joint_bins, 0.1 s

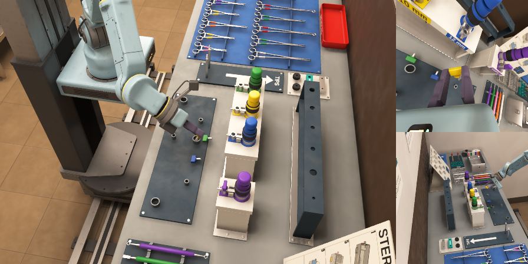R joints 49 28 -9 105 70 52 -4, 488 -411 148, 80 -4 -60, 45 -61 64, 23. Torso joints 493. Base. Camera 607 -1026 917, -12 62 -77, 98 19 0

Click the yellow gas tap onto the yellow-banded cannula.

129 127 134 137 153 141 126 1 128 128 128 128
